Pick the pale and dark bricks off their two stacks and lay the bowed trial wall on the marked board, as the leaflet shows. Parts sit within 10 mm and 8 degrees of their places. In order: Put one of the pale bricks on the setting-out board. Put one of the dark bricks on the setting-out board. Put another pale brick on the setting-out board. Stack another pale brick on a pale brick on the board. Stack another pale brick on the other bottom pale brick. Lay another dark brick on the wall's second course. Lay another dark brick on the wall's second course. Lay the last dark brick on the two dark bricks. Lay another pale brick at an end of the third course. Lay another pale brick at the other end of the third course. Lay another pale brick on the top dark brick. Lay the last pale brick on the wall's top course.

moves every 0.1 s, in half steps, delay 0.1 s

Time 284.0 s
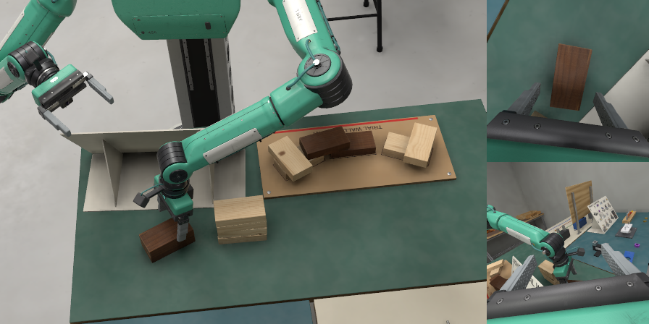C552 R403787504572515432431503428110e315842590 L438864482485598492449499586089e529775514

L492544497e478524497
L494536498500498500492
L498522499
L501512503
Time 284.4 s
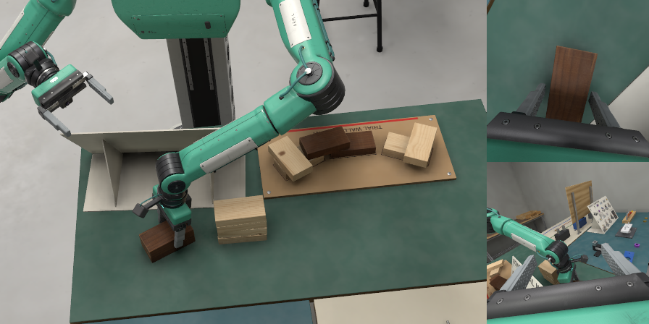C552 R403788504572515432431503428110e315841590 L436871481485599492448499586074e526779513

hold
hold
L502498501499500502474
hold
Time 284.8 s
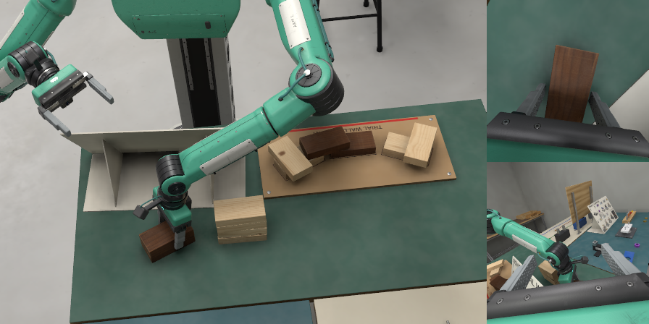C552 R403787504572515432431503428110e315841590 L436871481485598492448499586060e526780513

hold
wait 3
L502482501
L504462501
L511438498500492500500
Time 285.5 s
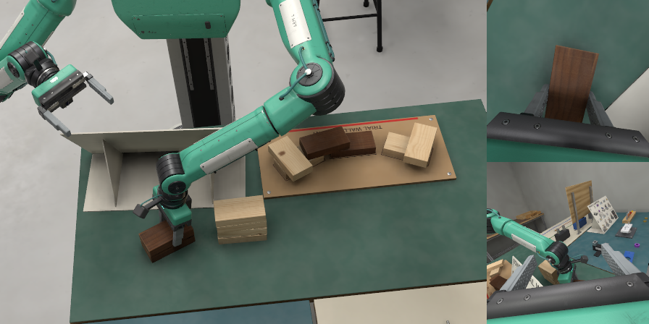C552 R403788504572515432431503428110e315841590 L437867481484598492448499585059e527778514

L521422497500482500500
L532404495500472500500
L545398494500468500500
L555398493500466500500e545436516
